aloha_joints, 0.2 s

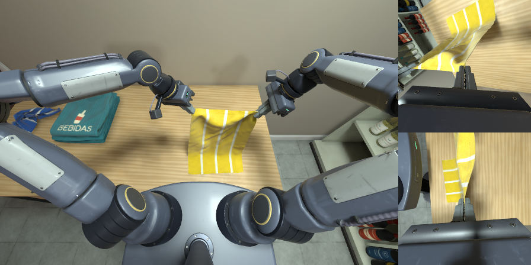R joints 10 9 2 108 6 65 -100, 389 -214 1112, -1 43 -90, 100 0 -1, 2. L joints 34 31 73 112 -34 52 -150, 394 29 1128, 10 -47 -88, 40 83 -40, 2. Torso joints 595. Base. Head 0 60. Camera 39 0 1591, 49 0 -87, 0 -100 0
[0.597, 0.548, 1.277, 1.956, -0.593, 0.914, -2.613, 0.02, 0.174, 0.154, 0.043, 1.878, 0.097, 1.130, -1.744, 0.02, 0.595, 0.000, 0.000, 0.000, -0.002, 1.052]

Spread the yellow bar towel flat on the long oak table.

[0.534, 0.619, 1.171, 1.919, -0.671, 0.875, -2.590, 0.00, 0.178, 0.250, 0.039, 1.838, 0.089, 1.062, -1.749, 0.00, 0.595, 0.000, 0.000, 0.000, 0.000, 1.052]
